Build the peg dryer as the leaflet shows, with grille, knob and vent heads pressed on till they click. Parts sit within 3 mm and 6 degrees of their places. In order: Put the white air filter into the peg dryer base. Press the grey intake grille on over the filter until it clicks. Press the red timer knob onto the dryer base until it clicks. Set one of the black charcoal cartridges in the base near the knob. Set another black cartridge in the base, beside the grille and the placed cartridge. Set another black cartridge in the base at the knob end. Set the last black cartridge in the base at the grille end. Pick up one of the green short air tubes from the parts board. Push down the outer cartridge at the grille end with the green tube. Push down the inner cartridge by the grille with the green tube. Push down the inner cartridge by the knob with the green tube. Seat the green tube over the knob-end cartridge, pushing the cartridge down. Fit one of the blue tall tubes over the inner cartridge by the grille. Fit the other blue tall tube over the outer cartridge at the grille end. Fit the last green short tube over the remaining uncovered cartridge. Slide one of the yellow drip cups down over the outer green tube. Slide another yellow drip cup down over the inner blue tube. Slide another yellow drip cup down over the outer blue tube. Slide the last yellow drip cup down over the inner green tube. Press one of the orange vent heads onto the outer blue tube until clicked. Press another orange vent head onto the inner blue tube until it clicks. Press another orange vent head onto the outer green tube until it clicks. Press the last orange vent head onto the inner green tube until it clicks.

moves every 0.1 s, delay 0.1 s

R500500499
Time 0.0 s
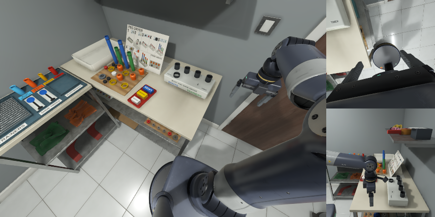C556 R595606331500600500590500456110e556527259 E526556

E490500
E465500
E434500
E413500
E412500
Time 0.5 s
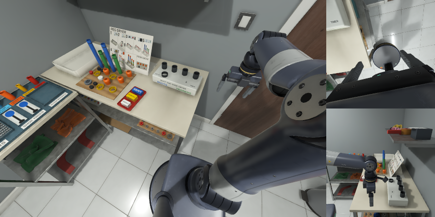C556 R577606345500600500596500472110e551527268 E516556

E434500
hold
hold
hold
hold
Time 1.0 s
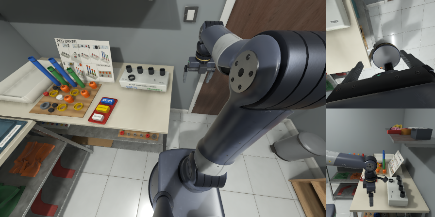C556 R542606362500600500600500500110e538527281 E500556

hold
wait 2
B499503500
B497512500
B494525500
B490536500
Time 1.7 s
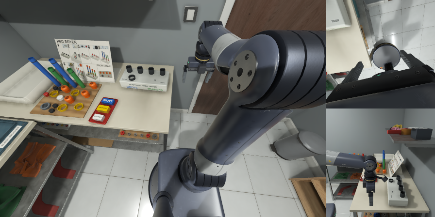C556 R542606362500600500600500500110e537527281 E500556

B488545501
B486553501
B485558501
B484561500
B484561500
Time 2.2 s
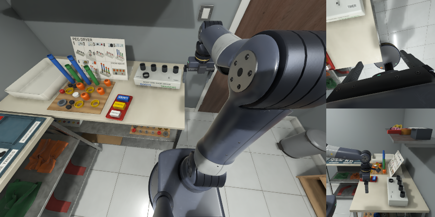C556 R542606362500600500600500500110e542527282 E500556

B484559501
R501499500 B486553501
B488546501
B491536500
B493525500
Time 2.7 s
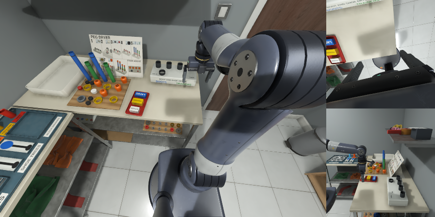C556 R542606362501600500600499500110e541527281 E500556

B496514500
B500507500
B505511500
B509522500
B513535500
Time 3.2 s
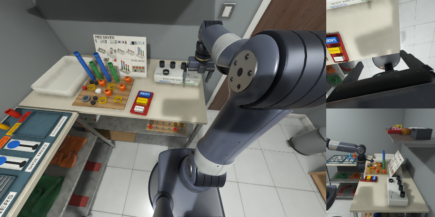C556 R542606362500600500600500500110e538527281 E500556

B516544500
B518551501
B520556501
B522558500
B522558500
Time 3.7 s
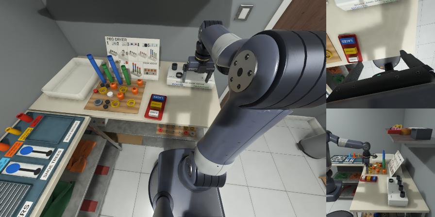C556 R542606362500600500600500500110e542527280 E500556

B521556500
B518550500
B515542500
B512532500
B508521500
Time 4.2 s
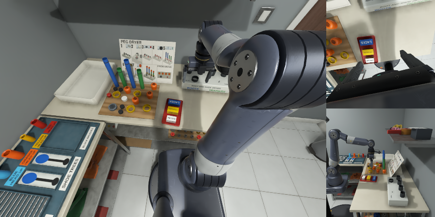C556 R542606362500600500600500500110e541527280 E500556

B504510500
hold
hold
hold
hold
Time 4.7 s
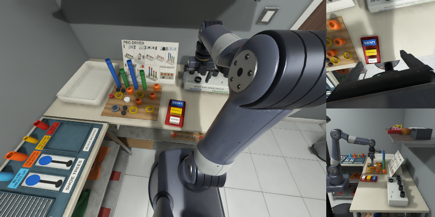C556 R542606362500600500600500500110e538527281 E500556

R500501500
R501507499e500507500
R501513499e500514500
R501515499e500517500
R500511500e500513500
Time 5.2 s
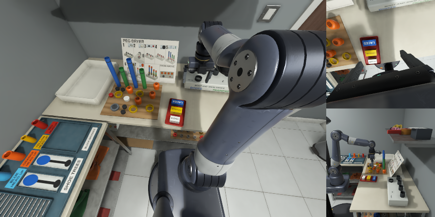C556 R542606362500600500600500500110e538527281 E500556

hold
hold
R501500499
hold
hold
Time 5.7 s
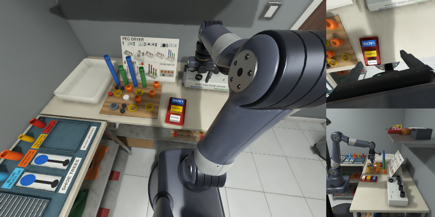C556 R542606362500600500600500500110e538527281 E500556

R489503501501499500460
R477508502501497500460
R465512503502495500460
R456514505503493500461
R451515505504491501500
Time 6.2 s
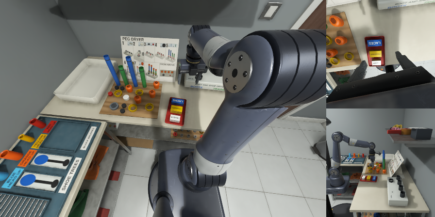C556 R528611364501600503600499507077e535528282 E500556

R449516506505490501500
R448517506506489501500
R449516506506489502500
R448516506506488503500
R449516506506487503500
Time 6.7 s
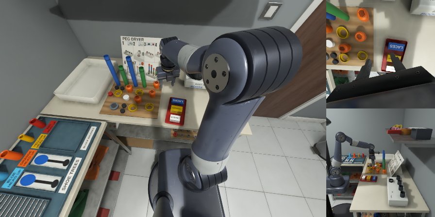C556 R499620367497599513596500527056e528529287 E500556

R448517506506486503500
R447516506506487503500
R447516506506487503500
R448516506505487503500
R448516506505488503500
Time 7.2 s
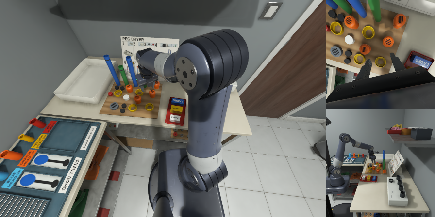C556 R473628370489597520588500548056e519533293 E500556

R448516506505489504500
R450515505504490504500
R452515505504491503500
R458513504503493503500
R466510503502495503500
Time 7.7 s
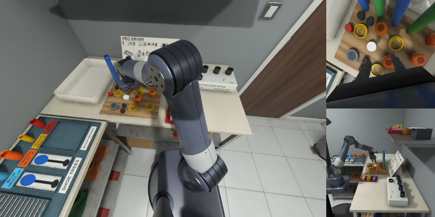C556 R446637373480595525577499564056e505541301 E500556

R475507502501496502500
R484504502501498501500
R492501501501499501500
hold
hold
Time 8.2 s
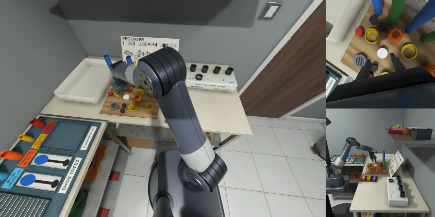C556 R435640375477594525574500568056e499546304 E500556

hold
hold
R502499499
hold
R502498499
hold
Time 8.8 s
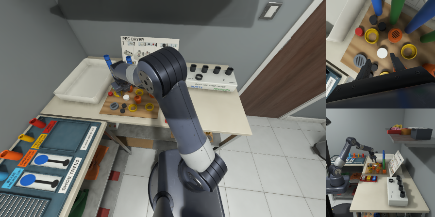C556 R435640375477594525574500568056e499546304 E500556

hold
R501500499
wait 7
R500511503
R499523506
R497530508
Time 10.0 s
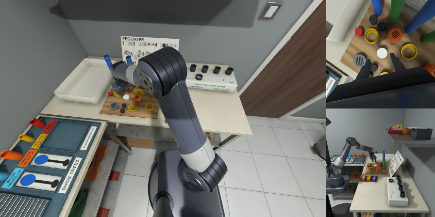C556 R435642375477594525574500568056e498547305 E500556

R496530507
R497525505
R498518502
R499509501
hold
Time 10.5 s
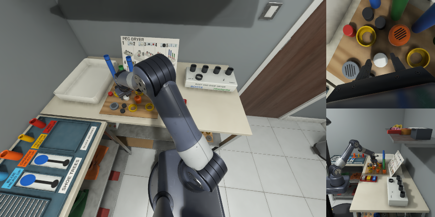C556 R433657378477594525574500567056e493555311 E500556

hold
hold
R501499499500500500495
hold
hold
R501499499500500500495
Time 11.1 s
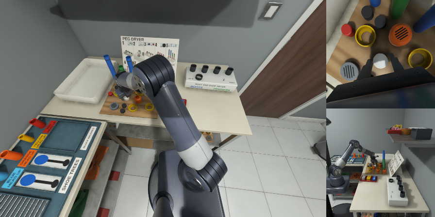C556 R433658379477594525574500568051e493555311 E500556

hold
R501499499500500500495
hold
R501499499500500500495
hold
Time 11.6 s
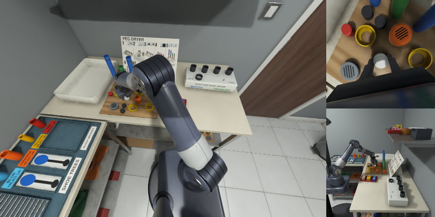C556 R433658379477594525574500568041e493555311 E500556

R501499500500500500495
hold
hold
hold
R502488499
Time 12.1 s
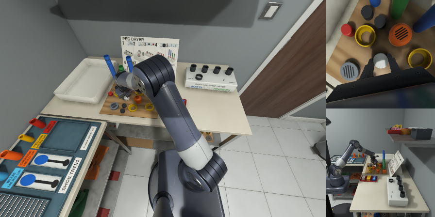C556 R433658379477594525574500567040e493555312 E500556

R505476500
R515469503500501500500
R526468507500503500500
R537469510500505500500
R544472512500507500500
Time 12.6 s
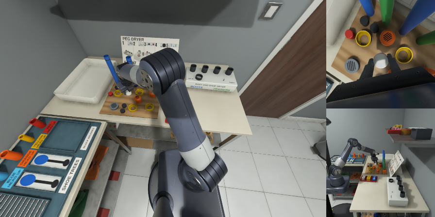C556 R441644381478594526576500565040e499549308 E500556

R549478513500509500500
R552483513500510500500
R554486514500511500500
R554488515500512499500
R553490514500513499500
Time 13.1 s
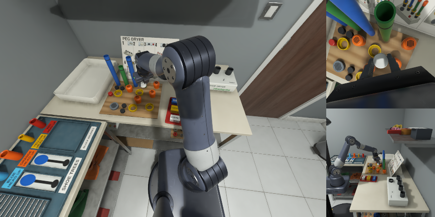C556 R469634389482594529586501550040e513541305 E500556

R554491514500513500500
R556491514501513500500
R554493514500513499500
R554493514500514499500
R555494515500514500500
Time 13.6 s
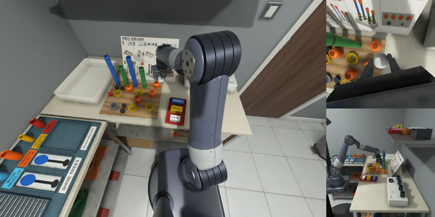C556 R498630397491594533596500527040e524537305 E500556

R554494514500513500500
R554494514500513500500
R554495514501513499500
R555496514501512499500
R555496514500511500500
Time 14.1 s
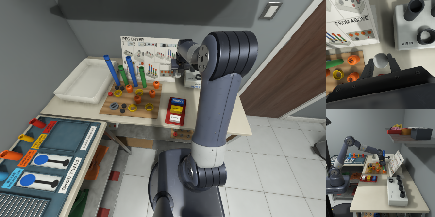C556 R528627405499594534600500503040e533538307 E500556

R554496513500510500500
R552498513500509499500
R550500513500508499500
R545502511500507500500
R536504509501505500500
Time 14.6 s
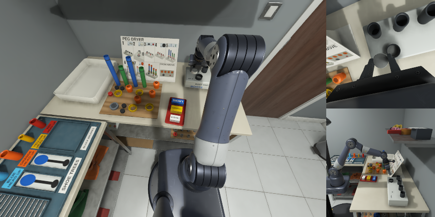C556 R556627412505594533599500485040e543542313 E500556

R525506506
R514508503
R506505500
R502501499
hold
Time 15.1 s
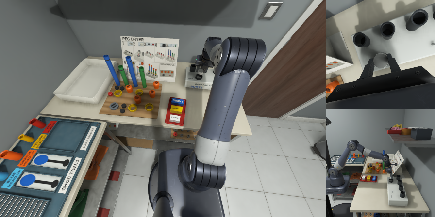C556 R566630415506594534598500482040e548545317 E500556

hold
hold
hold
R499499499
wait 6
R500505496
R500511494
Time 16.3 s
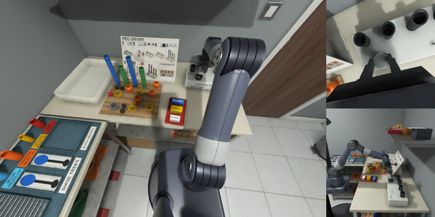C556 R565630415506594534598500482040e548545317 E500556

R500512495
R500511498
R500508499
R500505499
R500503499
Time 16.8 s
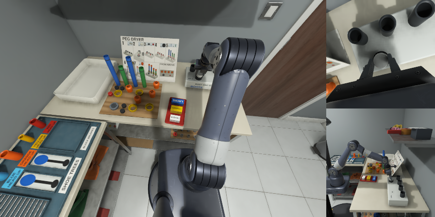C556 R565636413506594534598500482040e548546318 E500556

R500503499
hold
hold
hold
R501499499500500500533
hold
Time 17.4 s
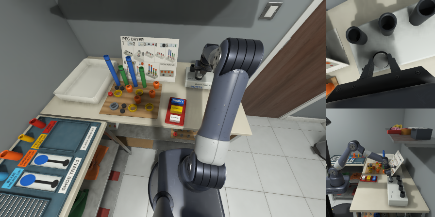C556 R565637413506594534598500482040e548546319 E500556

hold
hold
hold
hold
hold
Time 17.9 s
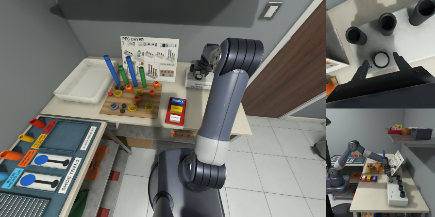C556 R566637413506594534598500482073e548546319 E500556

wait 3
R497492497
R491485494
R478486489500499500500
R465492485500497500500
R455497482500493500500
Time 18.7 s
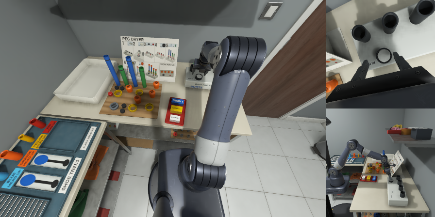C556 R558633410506594534599500484073e544542314 E500556

R451499481500491500500
R449500480500489500500
R447501479500487500500
R448502480500486501500
R448502480500486501500
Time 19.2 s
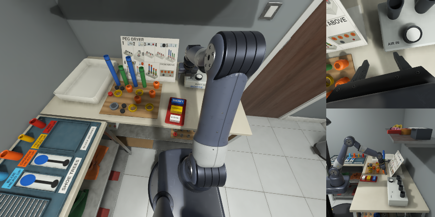C556 R531633400499594535600499503073e534537306 E500556

R448502480500485500500
R447502479499484500500
R448503480499483501500
R448503480500482501500
R449503480500482501500
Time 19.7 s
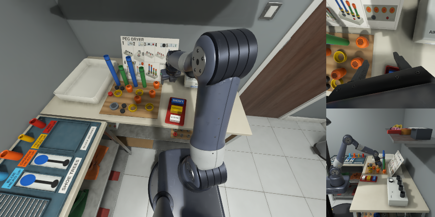C556 R502635389489594532594500533073e526535301 E500556

R449503479500483500500
R448503479500483500500
R449503480500483501500
R449504480500483501500
R448504479500483500500
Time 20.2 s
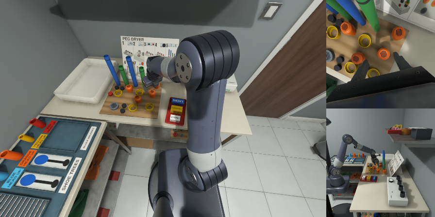C556 R477636380480594528581499559073e519536300 E500556

R449504479499483500500
R450503480499484501500
R450504480500486501500
R449504479500486501500
R450504480500487501500
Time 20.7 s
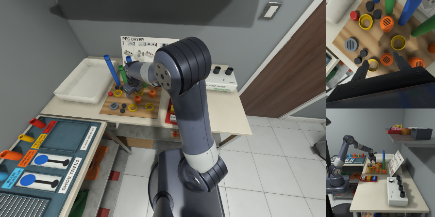C556 R445639368473594520557500582073e505541300 E500556

R453503481500489501500
R460502483500492500500
R466502486500493500500
R475502490500495501500
R484501493
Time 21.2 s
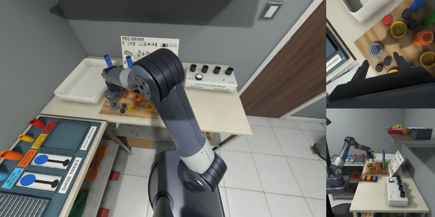C556 R424641360470594515543500590073e496546300 E500556

R493500496500499500500
hold
hold
R501499499
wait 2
R502499500
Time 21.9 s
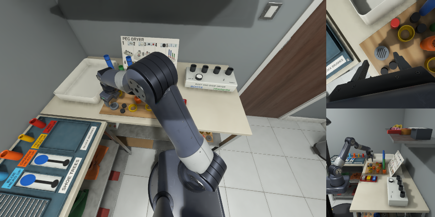C556 R419642358469594514541500591073e493547300 E500556

hold
hold
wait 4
R498511501
R495523502
R494530503
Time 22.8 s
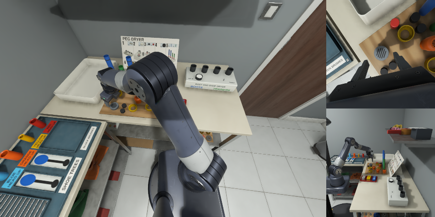C556 R419645358469594514541500591073e491549302 E500556

R494529503
R495524502
R497517501
R499508501
R500502500500500501500
